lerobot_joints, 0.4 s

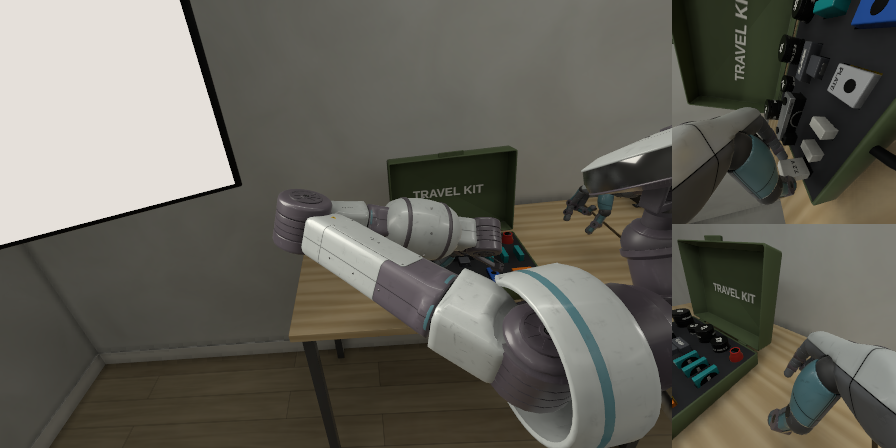R joints 76 82 -45 119 87 -48 35, 656 -330 926, -4 44 -90, 99 13 1, 40, tips 22 16 153, 21 99 155, 9 54 93. L joints 136 41 -116 135 41 -106 67, 615 204 904, 12 71 -70, -98 18 1, 16, tips 21 -31 153, 23 -79 155, 8 -55 79. Torso joints 347. Base. Camera -223 477 1601, 86 -6 -51, -15 -98 -14
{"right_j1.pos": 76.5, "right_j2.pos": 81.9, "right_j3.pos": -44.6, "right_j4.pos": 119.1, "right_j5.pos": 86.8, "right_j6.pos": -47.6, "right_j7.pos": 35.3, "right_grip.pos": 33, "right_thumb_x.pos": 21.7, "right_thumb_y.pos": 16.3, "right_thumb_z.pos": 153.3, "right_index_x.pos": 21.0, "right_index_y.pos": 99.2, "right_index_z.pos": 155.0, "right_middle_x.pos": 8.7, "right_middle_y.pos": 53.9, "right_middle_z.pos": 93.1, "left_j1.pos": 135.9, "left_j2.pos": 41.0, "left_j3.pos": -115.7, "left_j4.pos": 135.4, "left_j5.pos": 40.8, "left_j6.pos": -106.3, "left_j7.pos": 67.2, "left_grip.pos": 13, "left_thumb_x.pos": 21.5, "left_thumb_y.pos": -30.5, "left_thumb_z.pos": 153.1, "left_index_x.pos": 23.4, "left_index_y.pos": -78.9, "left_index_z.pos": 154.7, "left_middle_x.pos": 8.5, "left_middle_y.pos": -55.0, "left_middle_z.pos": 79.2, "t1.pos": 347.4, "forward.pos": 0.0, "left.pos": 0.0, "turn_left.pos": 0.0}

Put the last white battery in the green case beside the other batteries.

{"right_j1.pos": 76.3, "right_j2.pos": 81.9, "right_j3.pos": -44.4, "right_j4.pos": 119.1, "right_j5.pos": 86.8, "right_j6.pos": -47.6, "right_j7.pos": 35.3, "right_grip.pos": 33, "right_thumb_x.pos": 21.7, "right_thumb_y.pos": 16.1, "right_thumb_z.pos": 153.3, "right_index_x.pos": 21.5, "right_index_y.pos": 99.8, "right_index_z.pos": 155.0, "right_middle_x.pos": 8.7, "right_middle_y.pos": 54.0, "right_middle_z.pos": 92.4, "left_j1.pos": 135.6, "left_j2.pos": 40.0, "left_j3.pos": -116.7, "left_j4.pos": 134.5, "left_j5.pos": 40.8, "left_j6.pos": -106.3, "left_j7.pos": 67.3, "left_grip.pos": 1, "left_thumb_x.pos": 23.3, "left_thumb_y.pos": -49.9, "left_thumb_z.pos": 148.0, "left_index_x.pos": 26.2, "left_index_y.pos": -60.9, "left_index_z.pos": 149.1, "left_middle_x.pos": 8.4, "left_middle_y.pos": -54.2, "left_middle_z.pos": 79.9, "t1.pos": 347.6, "forward.pos": 0.0, "left.pos": -0.1, "turn_left.pos": 0.0}
